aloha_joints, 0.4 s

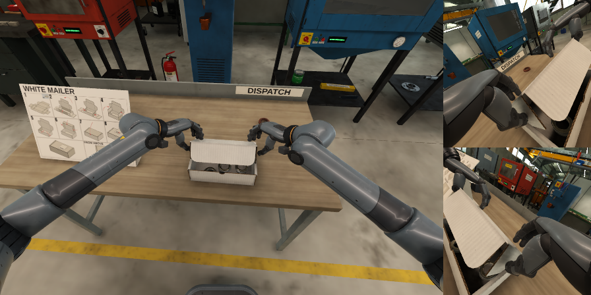R joints 16 48 -32 114 47 -43 23, 580 -124 940, 9 35 -93, 88 42 24, 44, tips 18 17 124, 26 77 125, 6 78 125, -15 78 121. L joints 26 49 -38 105 64 -41 8, 601 102 931, 4 -36 -93, -79 56 -25, 39, tips 17 -19 123, 26 -75 124, 6 -75 125, -15 -75 121. Torso joints 713. Base. Head 0 50. Camera 129 0 1464, 64 0 -77, 0 -100 0
[0.461, 0.851, -0.660, 1.834, 1.111, -0.709, 0.132, 0.41, 0.017, -0.019, 0.123, 0.026, -0.075, 0.124, 0.006, -0.075, 0.125, -0.015, -0.075, 0.121, 0.286, 0.845, -0.558, 1.986, 0.821, -0.754, 0.398, 0.46, 0.018, 0.017, 0.124, 0.026, 0.077, 0.125, 0.006, 0.078, 0.125, -0.015, 0.078, 0.121, 0.713, 0.000, 0.000, 0.000, 0.002, 0.872]

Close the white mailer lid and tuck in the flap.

[0.464, 0.851, -0.662, 1.827, 1.129, -0.708, 0.112, 0.38, 0.018, -0.021, 0.123, 0.026, -0.073, 0.125, 0.006, -0.075, 0.125, -0.015, -0.075, 0.121, 0.334, 0.905, -0.491, 2.094, 0.865, -0.881, 0.486, 0.99, 0.017, -0.012, 0.122, 0.028, 0.102, 0.125, 0.006, 0.106, 0.125, -0.017, 0.103, 0.121, 0.713, 0.000, 0.000, -0.001, 0.002, 0.872]
